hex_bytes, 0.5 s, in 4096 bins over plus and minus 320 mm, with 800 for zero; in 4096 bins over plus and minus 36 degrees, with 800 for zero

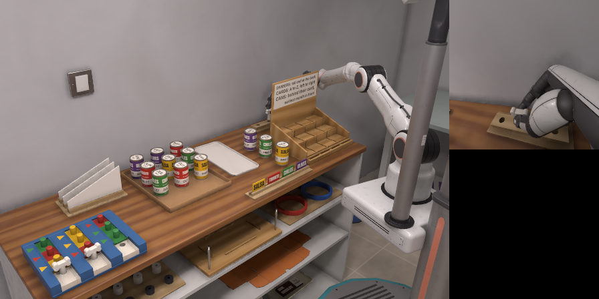R 223 740 1971, -60 67 -44, -64 -7 76, 1, tips 22 48 177, 23 78 179, 9 62 91, -14 58 81, -31 59 73. Base. Camera 820, 0 44 90, 100 0 0

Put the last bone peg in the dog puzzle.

8237FD7D6800800800FED8008008008008008008008077FE80180B7F8800800800800800800
